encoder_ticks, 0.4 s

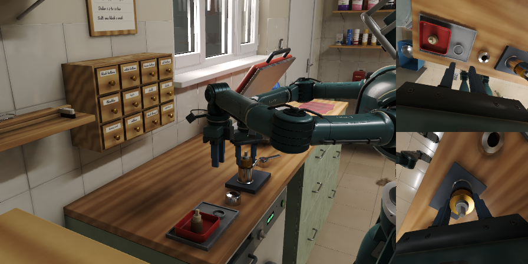R joints 85 8 -91 71 -94 87 111, 512 6 104, 0 0 -100, 74 67 0, 47. L joints 94 43 -88 83 -87 95 -143, 531 242 193, 0 -1 -100, -6 -100 1, 30. Torso joints 478. Base. Camera 177 1167 608, 39 -87 -31, -91 -41 -2
3020,2139,1015,2857,980,3040,3311,47,3121,2534,1050,2996,1058,3128,424,30,478,0,0,2048

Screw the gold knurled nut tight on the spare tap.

3013,2141,1027,2858,972,3049,3866,37,3121,2534,1050,2997,1057,3128,426,30,478,0,0,2048
